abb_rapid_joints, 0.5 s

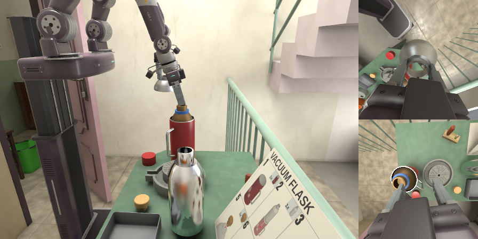R joints -7 30 34 96 1 3 -1, 483 -136 316, 28 4 -96, 12 -99 0, 72. L joints -5 17 34 105 0 24 136, 391 158 366, -1 0 -100, 76 65 -1, 57. Torso joints 937. Base. Camera 521 -1014 539, -5 94 -33, 100 4 -2
T_ROB_R: MoveAbsJ [-7.1,30.3,33.8,96.3,1.3,3.3,-1.1], vmax, fine, tool0;
T_ROB_R: g_MoveTo 72.4;
T_ROB_L: MoveAbsJ [-5.4,16.9,34.3,105.1,-0.5,24.3,136.3], vmax, fine, tool0;
T_ROB_L: g_MoveTo 56.9;
Set_torso [936.6];
Set_base [0.0,0.0,0.0];

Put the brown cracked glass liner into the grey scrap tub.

T_ROB_R: MoveAbsJ [-10.4,33.6,30.5,93.6,-1.4,9.5,1.8], vmax, fine, tool0;
T_ROB_L: MoveAbsJ [-5.4,16.9,34.2,105.1,-0.4,24.4,136.3], vmax, fine, tool0;
T_ROB_L: g_MoveTo 47.0;
